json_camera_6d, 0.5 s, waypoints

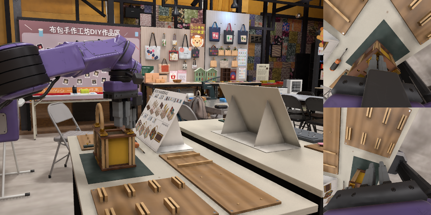R -120 43 806, 0 99 13, -63 10 -77, 15. L -118 66 1012, 0 99 14, -56 11 -82, 8. Base. Camera 363, 0 -99 -14
{"right": {"position": [-0.120, 0.043, 0.806], "rotation": [0.774, 0.085, -0.627, -0.633, 0.104, -0.767], "gripper": 0.015}, "left": {"position": [-0.118, 0.066, 1.012], "rotation": [0.828, 0.075, -0.555, -0.560, 0.112, -0.821], "gripper": 0.008}, "base": [0.000, 0.000, 0.000]}

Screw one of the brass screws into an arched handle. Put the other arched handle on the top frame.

{"right": {"position": [-0.118, 0.044, 0.806], "rotation": [0.774, 0.086, -0.627, -0.633, 0.102, -0.767], "gripper": 0.015}, "left": {"position": [-0.117, 0.065, 1.013], "rotation": [0.833, 0.074, -0.549, -0.554, 0.113, -0.825], "gripper": 0.000}, "base": [0.001, 0.000, 0.001]}
